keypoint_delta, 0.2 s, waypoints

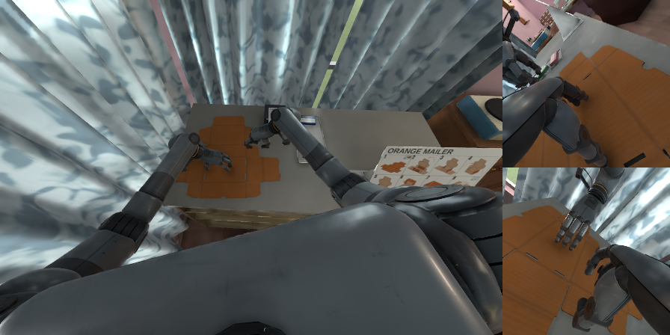R 25 668 467, -10 100 0, -99 -10 5, 25, tips 17 18 108, 27 75 109, 6 44 76, -13 40 67. L -162 720 381, 3 100 8, -100 3 -1, 94, tips 17 9 123, 29 -101 125, 6 -102 125, -18 -102 121. Base. Head -14 62. Camera 1529, 0 88 47, 100 0 0

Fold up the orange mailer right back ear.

R504531507502501504493499497t500500500i500500500m500501500r500500500 L500500500504500500495500500t500500500i500499500m500500500r500500500 B500500500
